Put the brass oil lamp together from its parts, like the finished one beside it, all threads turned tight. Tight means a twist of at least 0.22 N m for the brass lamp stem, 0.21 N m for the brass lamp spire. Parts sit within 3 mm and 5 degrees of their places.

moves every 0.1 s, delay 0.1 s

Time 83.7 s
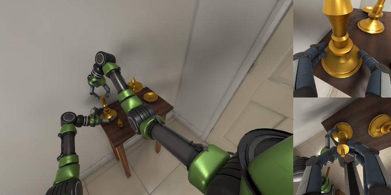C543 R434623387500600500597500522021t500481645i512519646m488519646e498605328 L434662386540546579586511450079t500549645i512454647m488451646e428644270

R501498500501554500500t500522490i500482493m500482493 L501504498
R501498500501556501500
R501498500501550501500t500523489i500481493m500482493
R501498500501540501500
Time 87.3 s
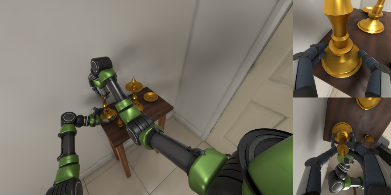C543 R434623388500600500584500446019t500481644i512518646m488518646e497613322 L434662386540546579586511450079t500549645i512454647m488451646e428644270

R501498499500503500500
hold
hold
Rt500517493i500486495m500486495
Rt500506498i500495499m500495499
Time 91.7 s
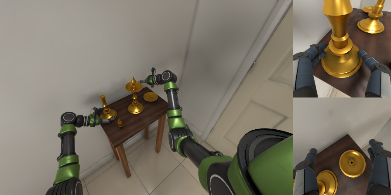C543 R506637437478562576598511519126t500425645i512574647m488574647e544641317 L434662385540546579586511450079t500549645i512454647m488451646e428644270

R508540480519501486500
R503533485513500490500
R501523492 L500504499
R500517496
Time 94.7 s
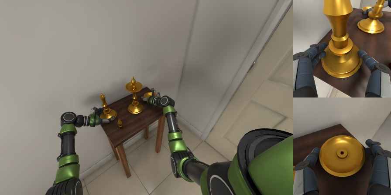C542 R510661433488547588598492518116t500433646i512566647m488567647e544650302 L434661387541546579585511449079t500549645i512454647m488451646e426643272

Ri500488500
Ri500488500m500498500
Ri500488500m500504500
Ri500488500
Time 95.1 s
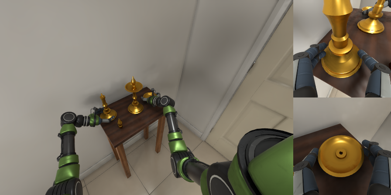C542 R510661433488547588598492518109t500431645i512554647m488561646e544650303 L434661387541546579585511449079t500549645i512454647m488451646e426643272

Rt500505501i500499500m500494500
Rt500513502i500498500m500487501
Rt500504500i500496500m500493500
Rt500503501i500496500m500497501
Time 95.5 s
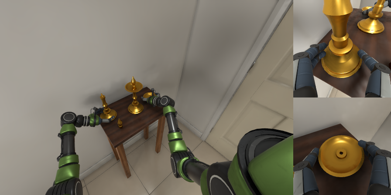C542 R510661433488547588598492518102t500434646i512547647m488561646e544650303 L434661387541546579585511449079t500549645i512454647m488451646e426643272

Rt500509502i500492500m500490502
Rt500517503i500489499m500485502
Rt500517503i500490499m500484502
Rt500519502i500491499m500480501
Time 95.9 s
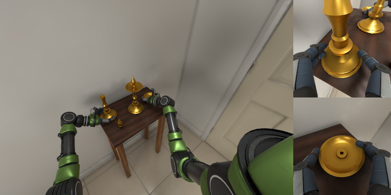C542 R510661432488547588598492518096t500436646i512537646m488562646e544650302 L434661387541546579585511449079t500549645i512454647m488451646e426643272

Ri500494499m500478501
hold
Rt500515501i500498500m500475501
hold
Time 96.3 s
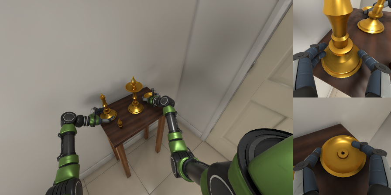C542 R510661433488547588598492518091t500439646i512530645m488563646e544650302 L434661387541546579585511449079t500549645i512454647m488451646e426643272

hold
R499491499
R499481500
R500461505500499500500
R500443510500498500500
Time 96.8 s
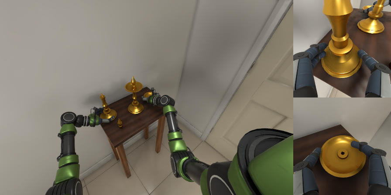C542 R509657433488547587598492518091t500438646i512530645m488563646e543650303 L434661387541546579585511449079t500549645i512454647m488451646e426643271

R499430516500496500500
R497424519500495500500
R493423518500494500500
R489422515500494500500
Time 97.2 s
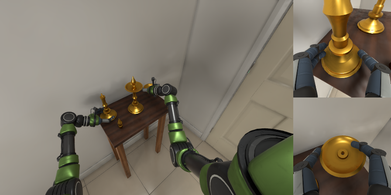C542 R509636438484547587597492522091t500438646i512530645m488563646e543642315 L434661387541546579585511449079t500549645i512454647m488451646e426643271

R482423509500494500500
R475424503500494500500
R467428496500494499500
R460432489500494499500
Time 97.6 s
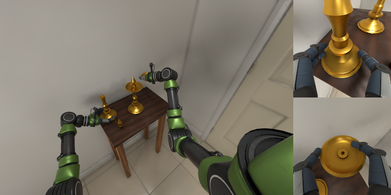C543 R501614440477547585595492530091t500438646i512530645m488563646e541633326 L434662385540546579586511450079t500549645i512454647m488451646e427644270

R454438481500494500500
R449444475500494500500
R446451469500492501500
R444458464501490501500
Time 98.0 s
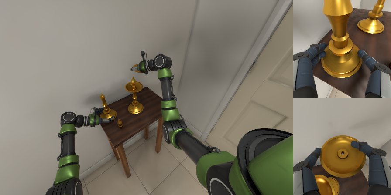C543 R487596433472547583593492536091t500438646i512530645m488563646e533626331 L434662385540546579586511450079t500549645i512454647m488451646e428644270

R442468459500487501500
R442476455500484500500
R442487452500480500500
R443495450501477500500
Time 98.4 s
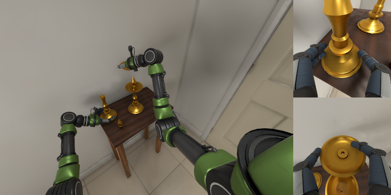C543 R469587420459547578586492550091t500438646i512530645m488563646e526623331 L434662385540546579586511450079t500549645i512454647m488451646e428644270

R444504448501476500500
R445511448500475500500
R446519448500476500500
R448524449500477500500
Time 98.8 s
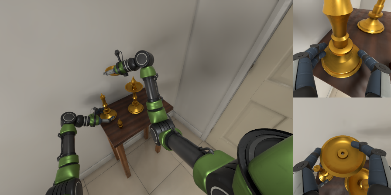C543 R451590404441547565571492570091t500438646i512530645m488563646e520626327 L434662386540546579586511450079t500549645i512454647m488451646e428644270

R452531450500478500500
R457535454500481500500
R469536466500486500500
R481534479500491500500
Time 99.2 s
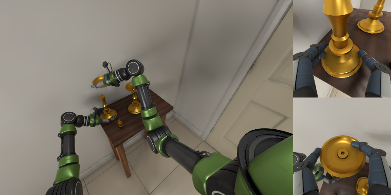C543 R437600390428547552555491583091t500438646i512530645m488563646e517631320 L434662386540546579586511450079t500549645i512454647m488451646e428644270

R491527489
R497519495
R500511498
hold
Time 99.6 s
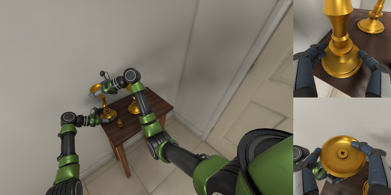C543 R434608387426547549551492585091t500438646i512530645m488563646e518635317 L434662386540546579586511450079t500549645i512454647m488451646e428644270

hold
hold
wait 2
R501501499
R501503499499500500500
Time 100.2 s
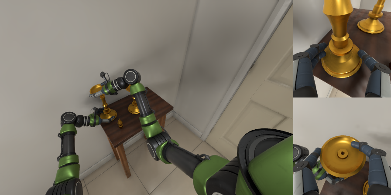C543 R435608387426547549551492585091t500438646i512530645m488563646e518635316 L434662386540546579586511450079t500549645i512454647m488451646e428644270

R501504499
R501504499
R501504499
R501504499
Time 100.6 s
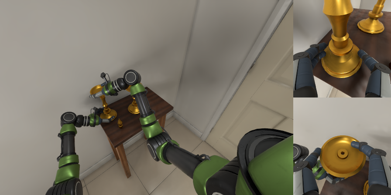C543 R435610387426547548551492585091t500438646i512530645m488563646e518635316 L434662386540546579586511450079t500549645i512454647m488451646e428644270

R501504499t500515502m500474502
hold
hold
hold
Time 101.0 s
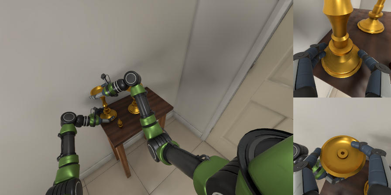C543 R435611387426547548551492585091t500438646i512530645m488563646e519636315 L434662386540546579586511450079t500549645i512454647m488451646e428644270

hold
R500502499
R500505499
R500508499
R501509499
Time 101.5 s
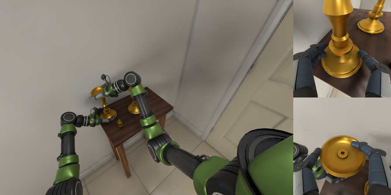C543 R435613387426547548551492585091t500438646i512530645m488563646e519637315 L434662386540546579586511450079t500549645i512454647m488451646e428644270

R501508500
R501508500
R501506500
R500505499t500511501m500480502
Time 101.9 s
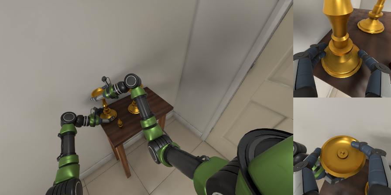C543 R435616387426547548551492586091t500438646i512530645m488563646e520638314 L434662386540546579586511450079t500549645i512454647m488451646e428644270

R500503499t500504501m500493501
Rt500499500i500501500m500501500
Rt500498500i500502500m500502500
Rt500497500i500504500m500503500
Rt500496500i500505500m500504500
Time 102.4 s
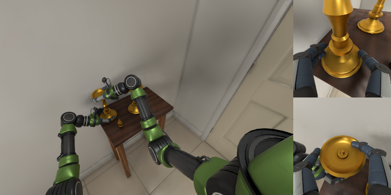C543 R435616387426547548551492585095t500436645i512531645m488565645e520638313 L434662386540546579586511450079t500549645i512454647m488451646e428644270

Rt500491501i500521501m500510501
Ri500533502m500508501
Rt500494500i500535501m500504501
Ri500523499
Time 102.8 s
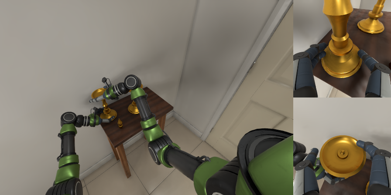C542 R435616388427547549552492585122t500426646i512557648m488575646e519637314 L434661387541546579585511449079t500549645i512454647m488451646e426643272

Ri500511498
Ri500504499m500499500
hold
hold
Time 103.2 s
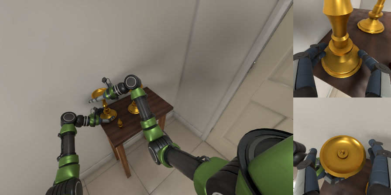C542 R435616388427547549552492585126t500425646i512574646m488574646e519637314 L434661387541546579585511449079t500549645i512454647m488451646e426643272

R501497500
R501493500
R501489500
R501486499t500504500i500495500m500495500
R500482499t500512500i500487500m500488500
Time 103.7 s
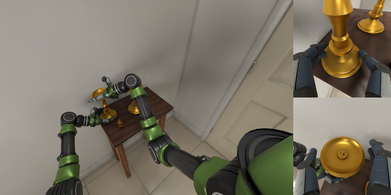C542 R435613388427547549552492585126t500426646i512573647m488572647e518636315 L434661387541546579585511449079t500549645i512454647m488451646e426643272

R501479499500500499500i500488500m500488500
R504476495497501496500t500510499i500489500m500489500
R508477491494503492500t500510499i500488500m500489500
R514484485489506487500t500511500i500488500m500488500
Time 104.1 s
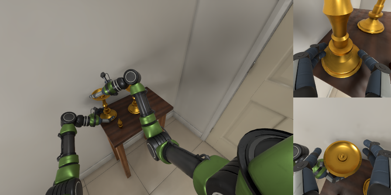C543 R436608386428551548552493585099t500440646i512557647m488557647e517634317 L434662386540546579586511450079t500549645i512454647m488451646e428644270

R518494481486508483500t500512500i500488500m500488500
R522504478483511481500t500512500i500488500m500488500
R524510477482513482500t500511500i500488500m500488500
R525515477482516484500t500512500i500488500m500488500
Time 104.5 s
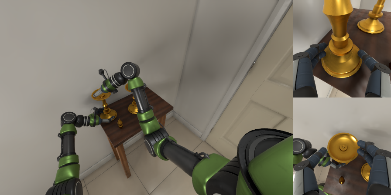C543 R442608380444570545559496581070t500455646i512542647m488542647e514631319 L434662386540546579586511450079t500549645i512454647m488451646e428644270

R524518477482518486500t500507500i500499500m500499500
R521522478482520488500t500505500i500496500m500496500
R519525480481520490500t500503500i500496500m500496500
R517526482481521491500t500504500i500497500m500497500
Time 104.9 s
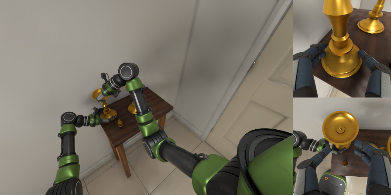C542 R449614375464584539575501567056t500463646i512536647m488536647e513632317 L434661387541546579585511449079t500549645i512454647m488451646e426643272

R516527485481521491500t500511498i500492499m500492499
R514527487481521491500t500503500i500498500m500498500
R513527489481520491500t500507499i500493499m500493499
R512526490481520491500t500497500i500501500m500501500
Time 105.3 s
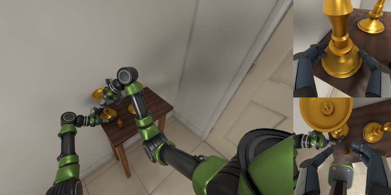C542 R454622370480594527588505548044t500469645i512531646m488531646e513634314 L434661387541546579585511449079t500549645i512454647m488451646e426643272

R511525491482520491500t500497500i500502500
R510524492482520491500
R509523492484519492500
R508524493485517492500
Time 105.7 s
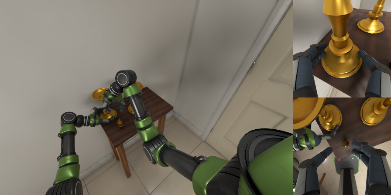C542 R458630367493599511596504527048t500467645i512532646m488532646e513635314 L434661387541546579585511449079t500549645i512454647m488451646e426643272

R506524494488514494500
R504521496491510495500
R503517498
R502512499
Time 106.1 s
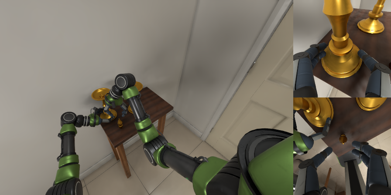C543 R459638365500600500599500516049t500467645i512533646m488532646e515637312 L434662386540546579586511450079t500549645i512454647m488451646e428644270

R501509500
R500506500
R500505500
hold
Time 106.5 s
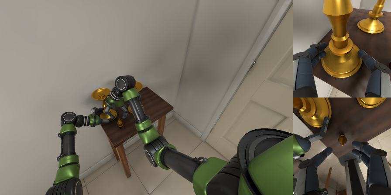C542 R459640366500600500599500514049t500467645i512533646m488532646e514637312 L434661387541546579585511449079t500549645i512454647m488451646e426643272

hold
hold
hold
R501506499
R501512499
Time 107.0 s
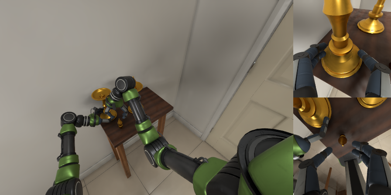C542 R459640366500600500599500514049t500467645i512533646m488532646e515637311 L434661387541546579585511449079t500549645i512454647m488451646e426643272

R501520499
R501525500
R501528500
R501528500
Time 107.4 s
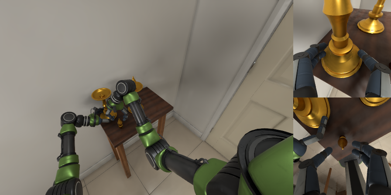C542 R460647366500600500599500514049t500467645i512533646m488532646e516640309 L434661387541546579585511449079t500549645i512454647m488451646e426643272

R501524499
R501520499t500504500i500496500m500496500
R500514499m500495500
R500510500t500504500i500495500
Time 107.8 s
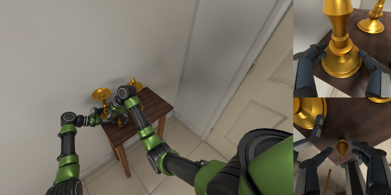C542 R460654365500600500599500514043t500469645i512530646m488530646e518642306 L434661387541546579585511449079t500549645i512454647m488451646e426643272

Rt500501500i500499500m500500501
Rt500504500i500497500m500497500
Rt500502500m500498500
Rt500503499i500497499m500496499
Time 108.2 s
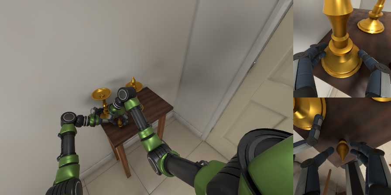C542 R460656366500600500599500514036t500473645i512526646m488526646e518643306 L434661387541546579585511449079t500549645i512454647m488451646e426643272

Rt500502500i500498500m500497500
Rt500510500i500490500m500489500
Rt500510501i500490501m500489500
Rt500511500i500489500m500488500
Rt500502499i500499499m500498499
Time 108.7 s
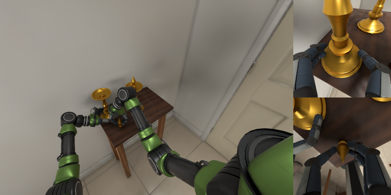C542 R460655366500600500599500514024t500479646i512520647m488520648e518643306 L434661387541546579585511449079t500549645i512454647m488451646e426643272

Rt500507496i500496497m500493497
Rt500513494i500491496m500489495
Rt500515494i500490496m500488495
Ri500489497m500487496
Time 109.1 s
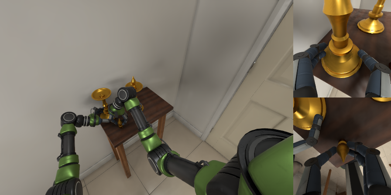C542 R460656366500600500599500514022t500480645i512520646m488519647e518643306 L434661387541546579585511449080t500549645i512454647m488451646e426643272

hold
hold
R500492499
R500482499
